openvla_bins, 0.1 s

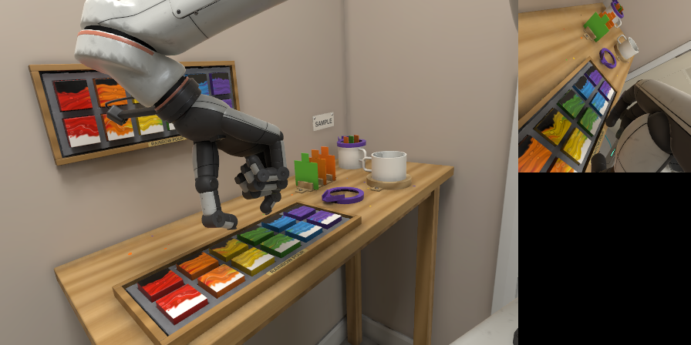R -12 73 474, 26 97 5, 71 -23 67, 32, tips 23 29 159, 22 104 160, 9 62 103, -14 58 91, -31 56 82. Base. Camera 280, -10 -96 -26

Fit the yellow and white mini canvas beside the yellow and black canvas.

135 121 121 136 125 137 60 128 128 128 128 128 128 128 128 128 128 128 128 128 128 128 128 128 128
